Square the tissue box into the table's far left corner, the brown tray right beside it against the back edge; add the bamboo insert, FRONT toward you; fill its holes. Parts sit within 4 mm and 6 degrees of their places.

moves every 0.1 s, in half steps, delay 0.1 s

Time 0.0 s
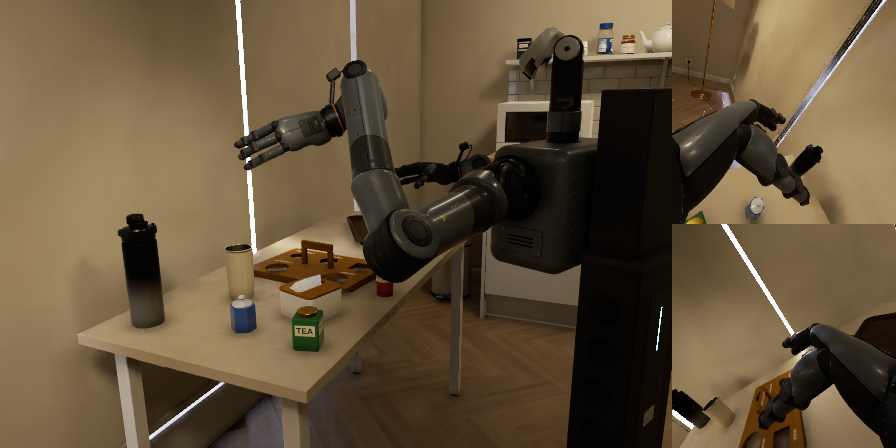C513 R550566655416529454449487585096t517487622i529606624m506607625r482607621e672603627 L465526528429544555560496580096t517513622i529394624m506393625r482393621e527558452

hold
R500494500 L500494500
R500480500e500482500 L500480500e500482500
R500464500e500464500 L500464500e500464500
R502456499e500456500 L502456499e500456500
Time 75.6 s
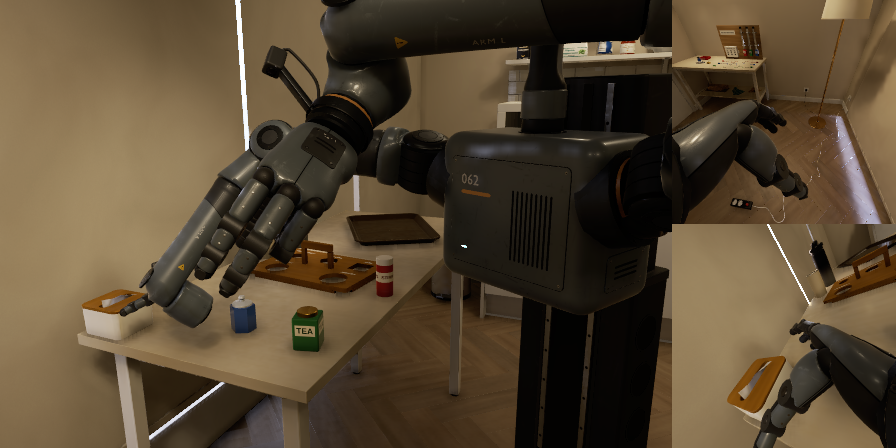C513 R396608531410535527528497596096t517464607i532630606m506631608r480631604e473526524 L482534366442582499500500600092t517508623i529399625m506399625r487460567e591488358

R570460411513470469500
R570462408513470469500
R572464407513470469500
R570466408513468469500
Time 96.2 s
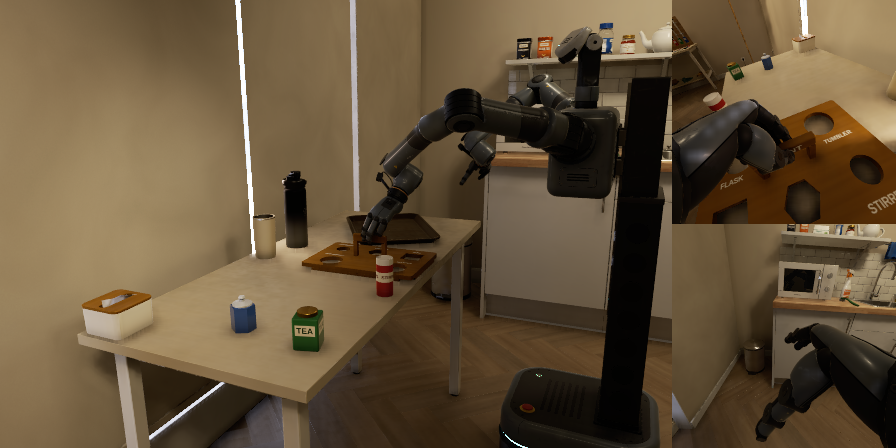C513 R631589804468578554563474573096t517481619i530612621m506614621r486553596e692504786 L522609655465592517544500590008t517463623i525439625m506438624r486457556e581515606

hold
Rr500499494
Rr500500495
hold
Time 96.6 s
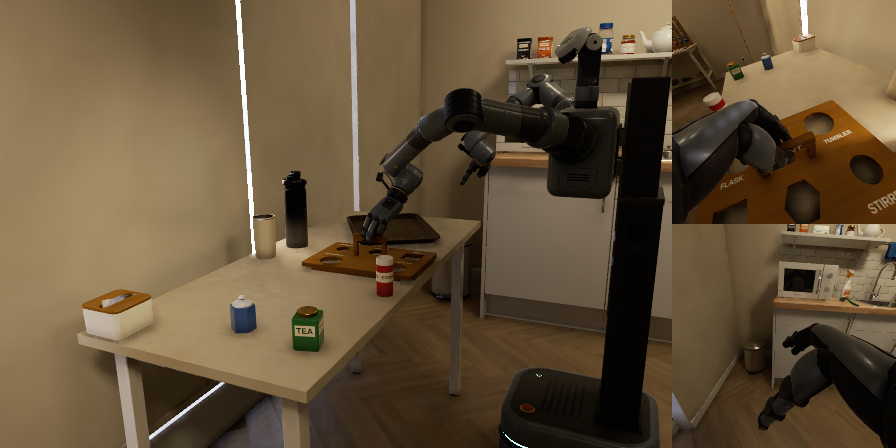C513 R631589804468578554563474573096t517487622i529607623m506607625r487540570e692504786 L522609655465592517544500590008t517463623i525439625m506438624r486457556e581515606

Rr500500499
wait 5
Lt503475489
Rt500505502i499495502m500498500 L500500500t503479491i499513495m500509496
Rt500511502i499488502m500493500 Lt501491497i500505498m500504498
Rt500514501i499485501m500488500 Lt501500500i500499500m500499500
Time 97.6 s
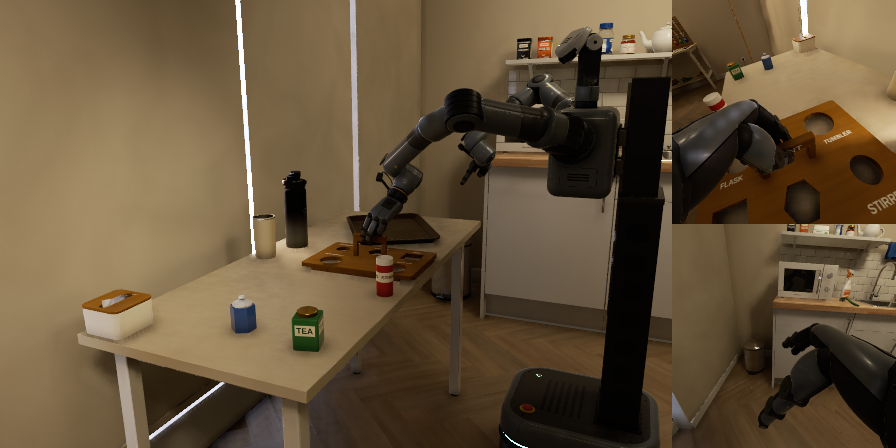C513 R631588804468578554563474573096t517490623i529604624m506605625r487540567e692504786 L522609655465592517544500590008t517463623i525439625m506438624r486457556e581515606

Ri499489500m500488500 Lt500501500i500499500
Ri499491499m500488500 Lt500501500i500498500m500498500
Ri499489500m500488500 Lt500502500i500498500m500498500
Rt499503498m500488500 Lt500505500i500496500m500496500
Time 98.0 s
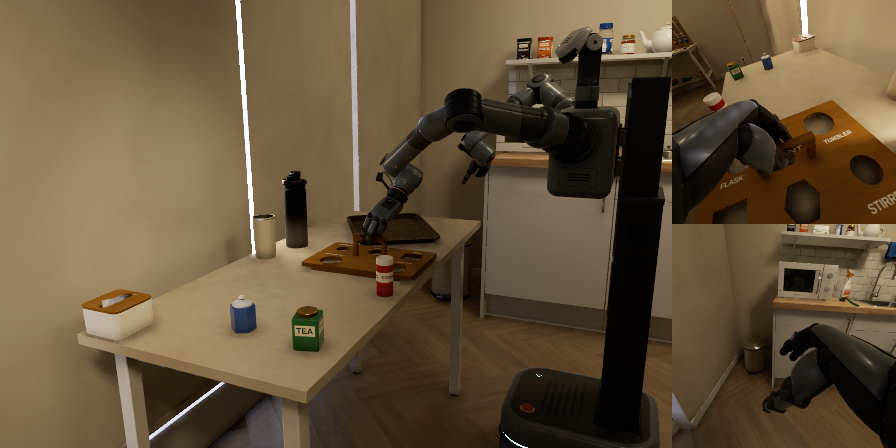C513 R631589804468578554563474573069t518503624i527587625m506590625r487540567e692504786 L522609655465592517544500590013t517466624i525436625m506436625r486457556e581515606

Rt499509500m500495500 L502500499t500512500i501492500m500491500r500501504
Rt500502500i500500499 Lt500516500i501487500m500486500r500501505
Rt500504500i500497499m500498499r500500499 Lt500515500i501488500m500487500r500501505
Rt500501500i500499500m500499500r500501500 Lm500493500r500501505
